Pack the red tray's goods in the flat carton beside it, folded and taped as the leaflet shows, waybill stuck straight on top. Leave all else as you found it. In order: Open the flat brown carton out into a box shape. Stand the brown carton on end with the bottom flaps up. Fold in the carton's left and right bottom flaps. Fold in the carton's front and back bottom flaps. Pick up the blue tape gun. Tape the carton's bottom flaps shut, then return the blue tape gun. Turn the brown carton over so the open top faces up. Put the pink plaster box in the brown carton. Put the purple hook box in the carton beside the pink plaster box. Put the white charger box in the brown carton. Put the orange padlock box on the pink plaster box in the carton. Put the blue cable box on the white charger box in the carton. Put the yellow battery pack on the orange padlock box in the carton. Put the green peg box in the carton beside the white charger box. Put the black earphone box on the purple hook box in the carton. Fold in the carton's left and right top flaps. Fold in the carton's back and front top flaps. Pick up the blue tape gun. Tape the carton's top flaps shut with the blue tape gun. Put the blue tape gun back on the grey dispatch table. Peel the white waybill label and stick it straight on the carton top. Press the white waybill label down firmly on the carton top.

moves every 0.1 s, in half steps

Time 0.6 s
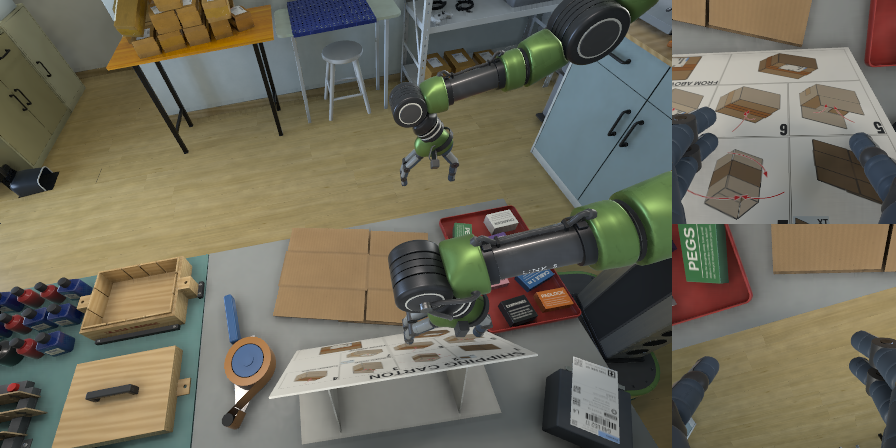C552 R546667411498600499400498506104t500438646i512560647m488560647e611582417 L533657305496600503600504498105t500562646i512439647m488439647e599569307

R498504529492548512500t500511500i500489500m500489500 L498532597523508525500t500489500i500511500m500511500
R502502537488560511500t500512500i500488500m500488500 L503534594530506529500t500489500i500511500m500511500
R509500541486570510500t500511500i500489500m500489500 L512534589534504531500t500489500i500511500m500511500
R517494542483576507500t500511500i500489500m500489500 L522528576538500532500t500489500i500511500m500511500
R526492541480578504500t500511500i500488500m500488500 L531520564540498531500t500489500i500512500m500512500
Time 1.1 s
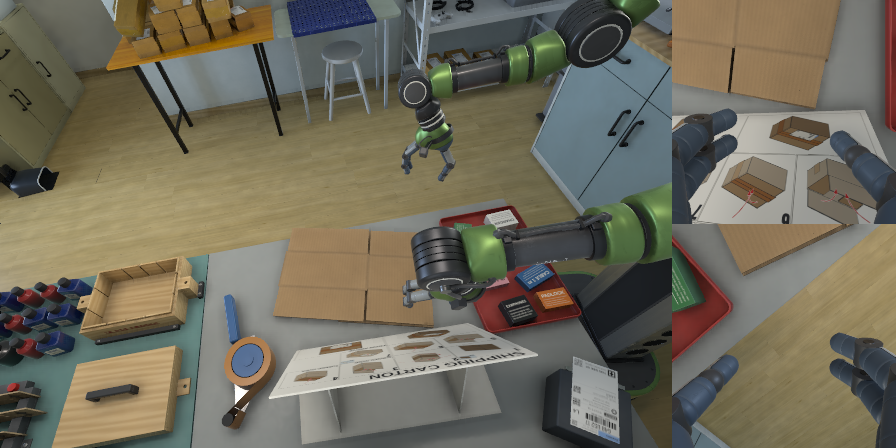C552 R546668419489599494412493547071t500455646i512543647m488543647e620588424 L533664324478595523597523497072t500545646i512456647m488456647e612582311

R536490538477580498500t500512500i500488500m500488500 L544510551540494531500t500489500i500512500m500512500
R543486534475578493500t500512500i500488500m500488500 L551500541540494531500t500488500i500512500m500512500
R551484530472576488500t500512500i500488500m500488500 L561490532540492531500t500488500i500512500m500512500
R557480524469574485500t500513500i500488500m500488500 L569482526541492529500t500487500i500513500m500513500
R564478518467572480500t500505499i500496499m500496499 L578474521541490527500t500495499i500504499m500504499
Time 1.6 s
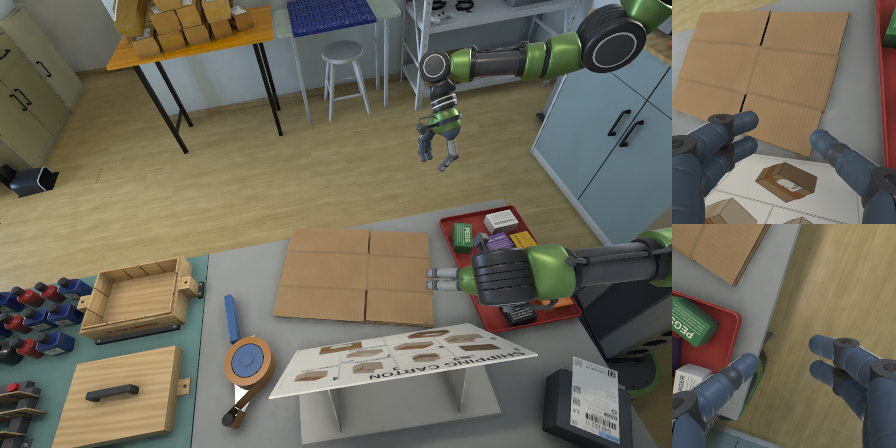C552 R554665425488598484451509587037t500473646i512526647m488526647e635595429 L543664333458578546590542511038t500528646i512473647m488473647e636596309

R570476512464570477500t500517494i500487496m500487496 L584466514540488526500t500483494i500513496m500513496
R575476505460566474500t500503499i500497499m500497499 L588462509538486524500t500495499i500504499m500504499
R577478499459560471500t500514496i500489498m500489498 L592460504537486521500t500485495i500512497m500512497
R570482495462550474500t500496503i500501502m500501502 L582466501530488517500t500505503i500498502m500498502
R555486494471538479500t500506499i500495499m500495499 L566474498523490512500
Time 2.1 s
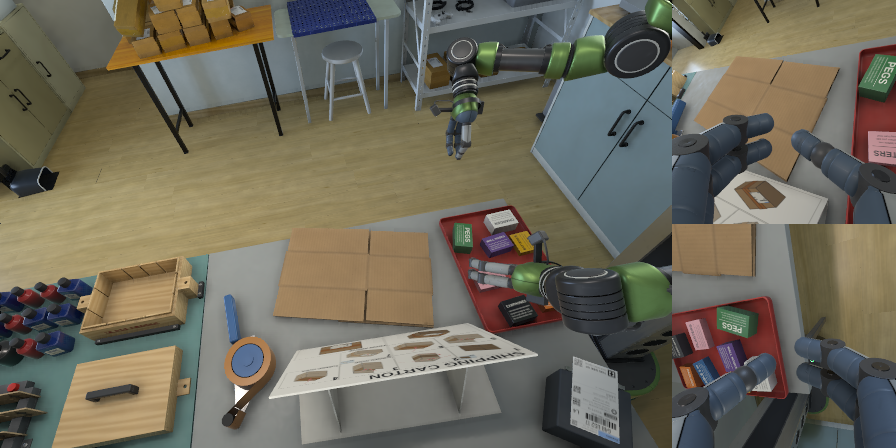C552 R569661426493592462497538592013t500486643i512516645m488516645e650600430 L560656336442556559580551531013t500514642i512484644m488484644e663603309

R537490496482524485500t500493503i500504502m500504502 L541482497516492508500
R520496498490512492500i500503501m500503501
R507498498
hold
hold
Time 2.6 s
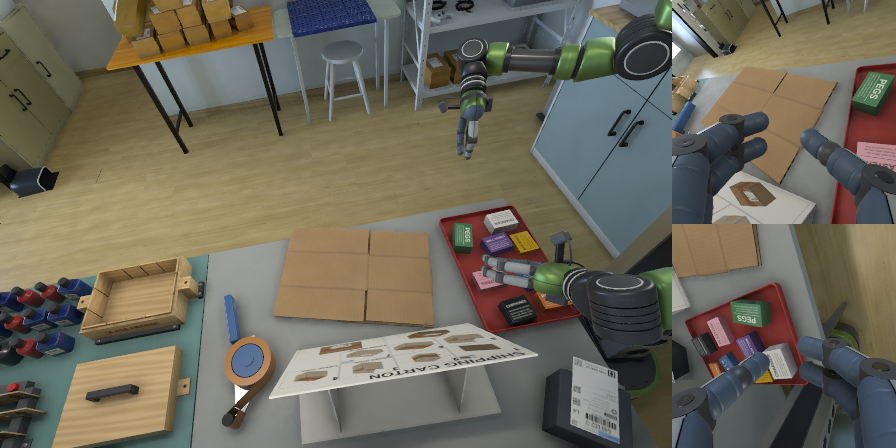C552 R573660425495589455510545589023t500479646i512520646m488520646e654601429 L565654335438550561578551538026t500522646i512479647m488479647e670603310

hold
hold
hold
R504498499 L504498499
R504498499
L504498499
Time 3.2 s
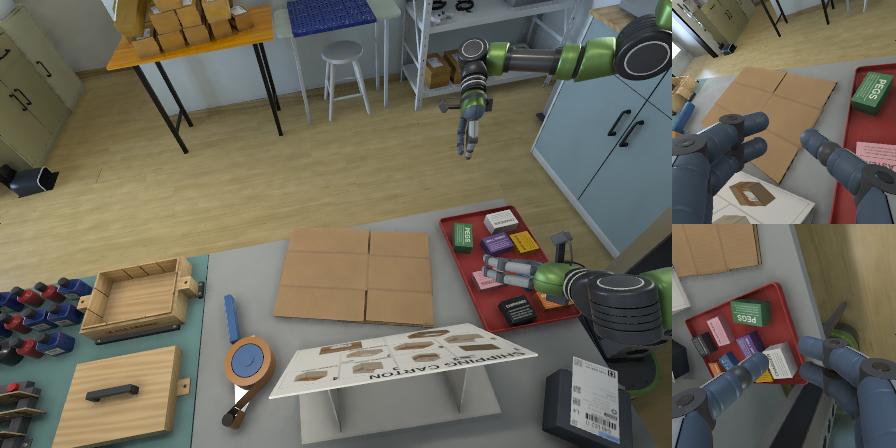C552 R573659425495589455510545589024t500479646i512520646m488520646e654601429 L565654335438550561578551538026t500522646i512479647m488479647e670603310

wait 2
L503500499
R503498499 L503500499
hold
B500498502
B499494504
B498490507
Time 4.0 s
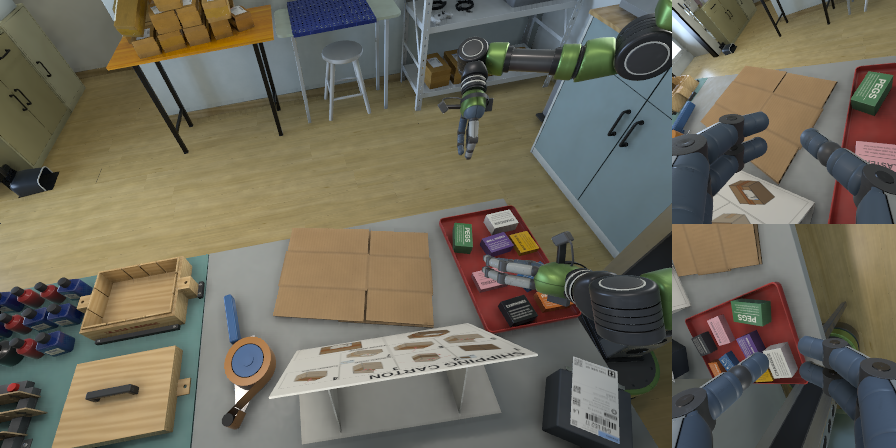C552 R573659425495589455509545589024t500479646i512520646m488520646e654601429 L566654335438550560577551538026t500522646i512479647m488479647e671603311

B498486510
B498482514
B497478517
B496475519
B496472521
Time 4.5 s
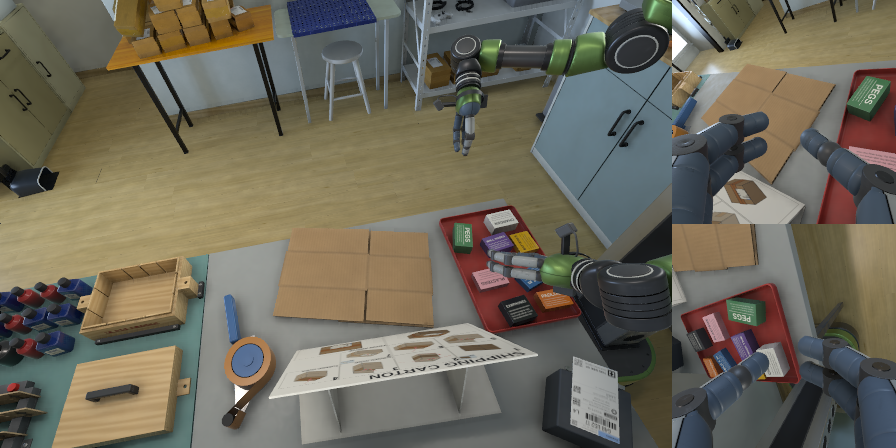C552 R572659429497589455504545589024t500479646i512520646m488520646e652601438 L569654339435550557575551542026t500522646i512479647m488479647e675603320

B496468524
B495464527
B495460530
B495457532
B495455534
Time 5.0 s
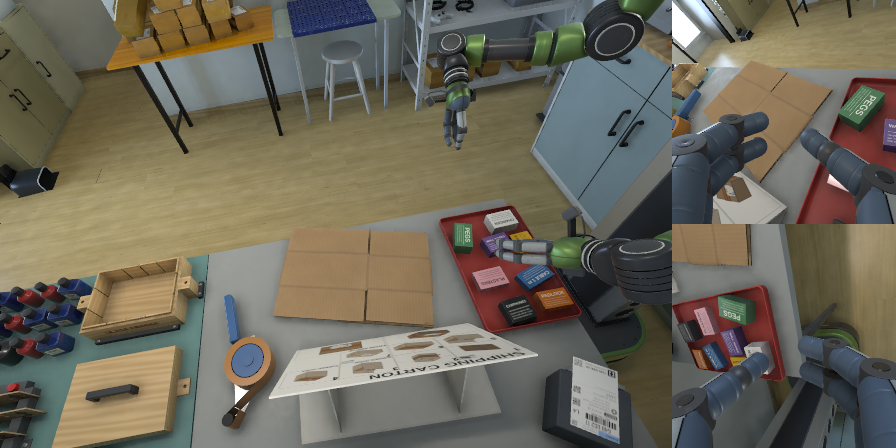C552 R568659436502589455495545589024t500479646i512520646m488520646e647601453 L574654346429550550570551550026t500522646i512479647m488479647e682603339

B494452536
B494449539
B493446541
B493443543
B493441544
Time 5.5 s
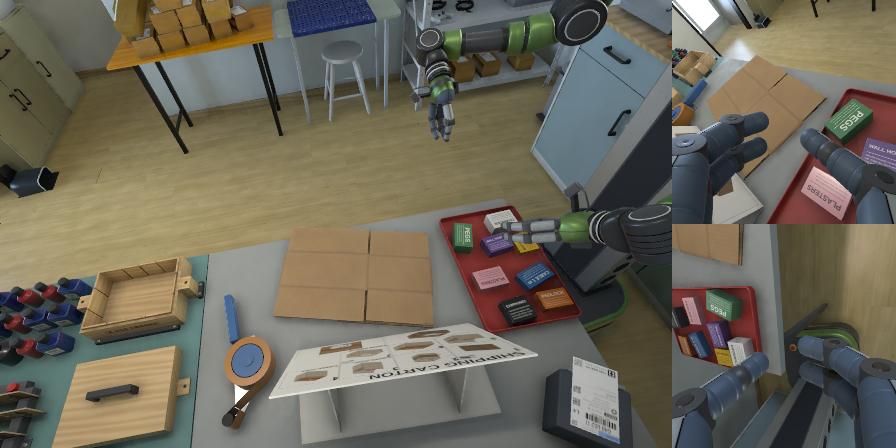C552 R561659445509589456482545587024t500479646i512520646m488520646e636601474 L581654357422550538562551560026t500522646i512479647m488479647e688603366

B493439546
B493437547
B493435549
B493434550
B493432551
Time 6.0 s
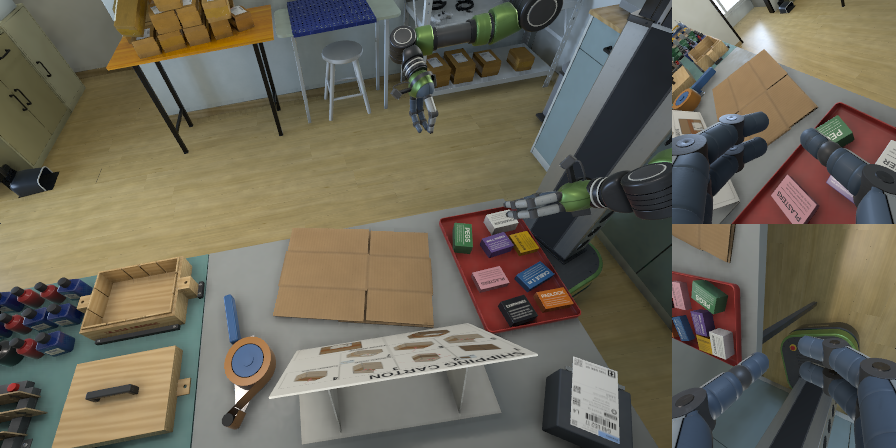C552 R550659455517589458466545582024t500479646i512520646m488520646e619601497 L586654372417550524550551570026t500522646i512479647m488479647e690603400

B493431552
B492430552
B492430553
B493429553
B493429553
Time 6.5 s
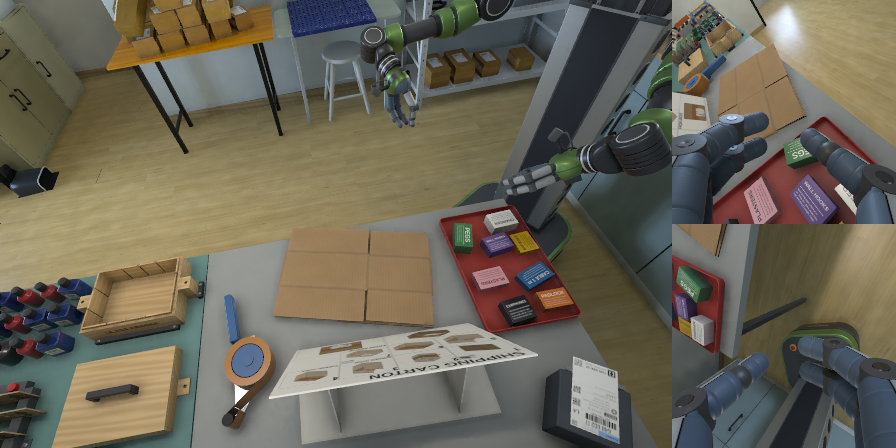C552 R537659464525589462450545574024t500479646i512520646m488520646e596601518 L588654390414550507535551579026t500522646i512479647m488479647e685603437

B492429553
B492429554
B493429554
B493430553
B493431552
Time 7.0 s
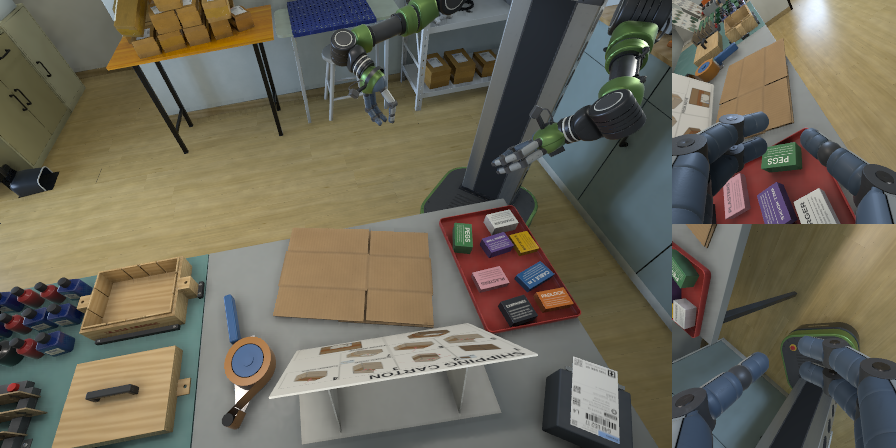C552 R522659469532589468436545562024t500479646i512520646m488520646e569601535 L587654407414550489519551584026t500522646i512479647m488479647e672603473

B492432551
B493433550
B493435549
B493437548
B493438546
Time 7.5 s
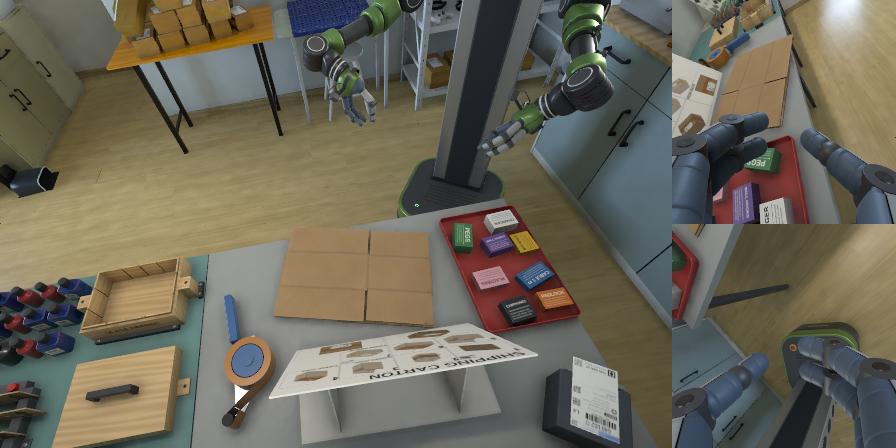C552 R507659472538589475426545549024t500479646i512520646m488520646e541601545 L583654423418550473502551586026t500522646i512479647m488479647e654603504

B493440545
B493443543
B493445542
B494447540
B494450537
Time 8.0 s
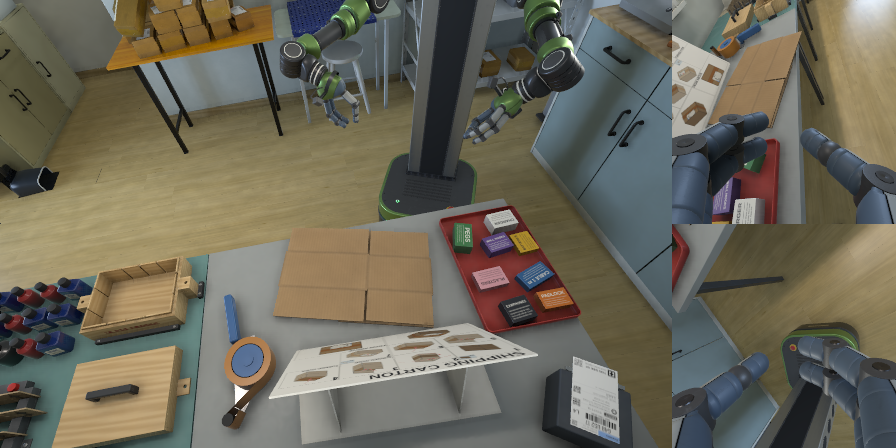C552 R494659472541589481419545537024t500479646i512520646m488520646e516601549 L577654436423550460488551585026t500522646i512479647m488479647e634603527

B494454535
B495457533
B495459531
B495462528
B496466525
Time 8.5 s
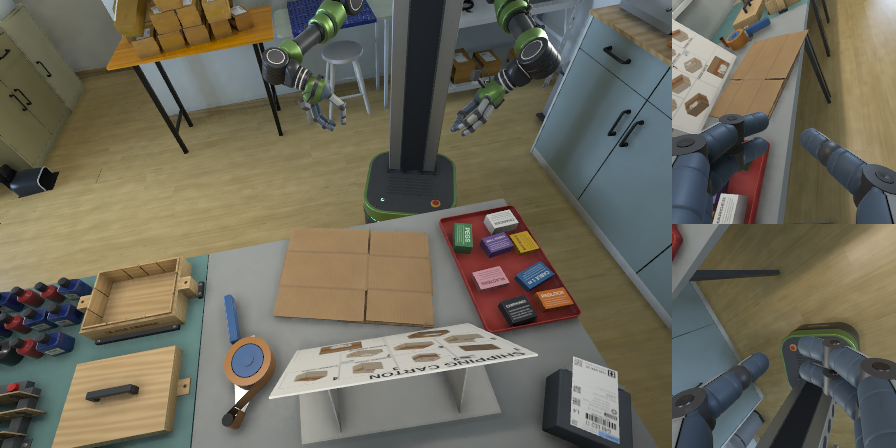C552 R485659470543589486415545527024t500479646i512520646m488520646e497601550 L571654445429550451478551583026t500522646i512479647m488479647e617603543

B496470523
B496474520
B497477517
B498481514
B498485512
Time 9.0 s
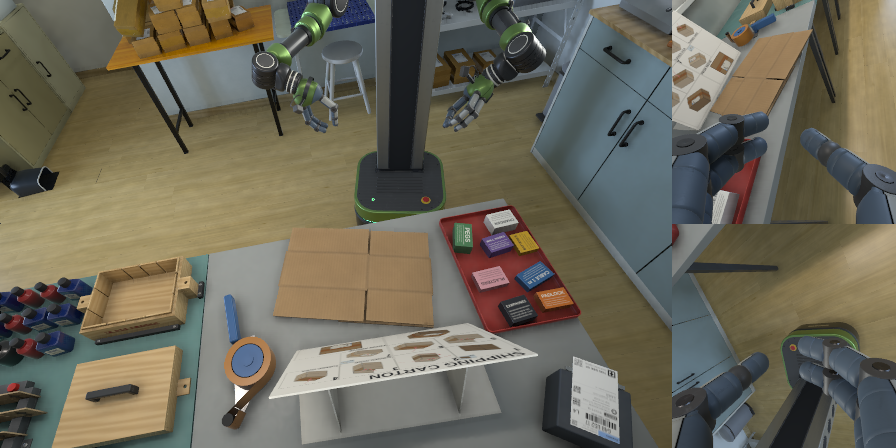C552 R479659468544589489413545520024t500479646i512520646m488520646e486601549 L567654449432550446472551581026t500522646i512479647m488479647e606603550

B498489509
B499492506
hold
B502499501
B507499500
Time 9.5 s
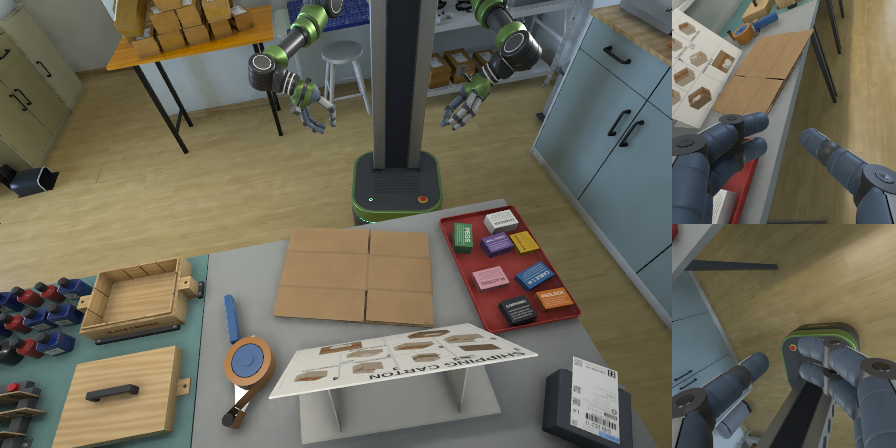C552 R478659468544589490413546519024t500479646i512520646m488520646e483601548 L566654451434550444471551581026t500522646i512479647m488479647e603603552

B514497500
B520495500
B527494500
B533493500
B539491500
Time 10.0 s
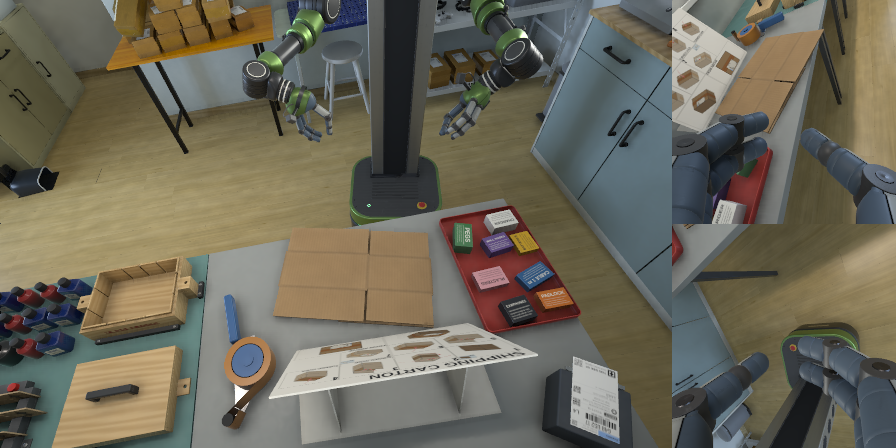C552 R474659456544589490413545519024t500479646i512520646m488520646e479601536 L563654439433550444470551581026t500522646i512479647m488479647e599603540

B543490500
B548489500
B551489500
B554488501
B557488501
